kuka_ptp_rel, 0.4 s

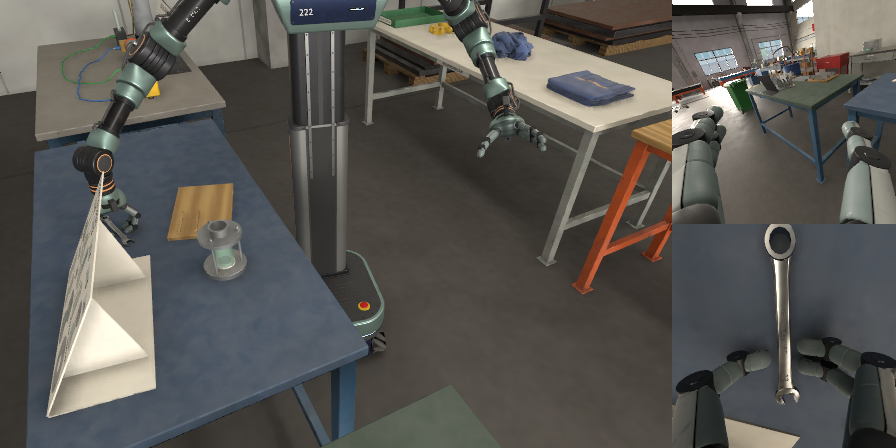R joints -10 49 50 63 -56 -157, 254 -650 -1, 0 0 -100, -51 86 0, 26, tips 0 -22 129, 12 21 130, -12 21 130. L joints -31 47 95 3 30 110, 467 381 248, 91 -40 -7, -41 -87 -28, 126, tips 0 75 145, 12 -74 147, -12 -74 147. Torso joints 933. Base. Camera 1398 -314 808, -78 19 -60, 24 97 0

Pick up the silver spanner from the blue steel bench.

R: PTP_REL {A1 -0.03, A2 0.01, A3 0.05, A4 0.00, A5 0.00, A6 0.04}
R: GRIP(12.9)
R: SET_thumb({thumb_x 0.0, thumb_y 3.9, thumb_z 0.5})
R: SET_index({index_x 0.0, index_y -5.3, index_z 0.7})
R: SET_middle({middle_x 0.0, middle_y -5.0, middle_z 0.7})
